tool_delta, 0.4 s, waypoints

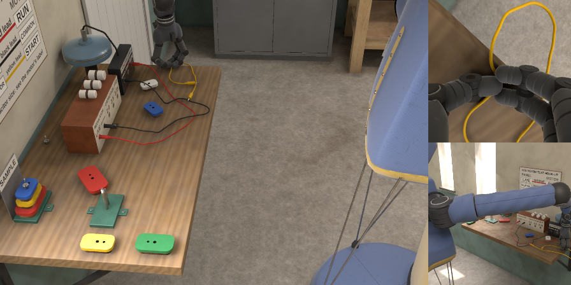R -205 1051 1717, 1 100 -1, 83 0 56, 0, tips 0 -8 159, 15 4 160, -15 4 161. Base. Camera 1057, -3 64 77, 100 4 0

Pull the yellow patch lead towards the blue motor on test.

R500499500500500500500t500517488i500486491m500485490 B500500500
